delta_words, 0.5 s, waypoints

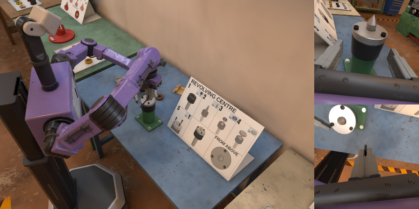R -41 813 862, 0 100 0, 87 0 -50, 4. L -66 949 985, 25 18 -95, -97 -1 -26, 94. Base. Camera 1883, -1 71 70, 100 1 0

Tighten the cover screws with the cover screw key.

R right 0 close 4 L right 10 down 8 near 40 tipaway 0 B500500500
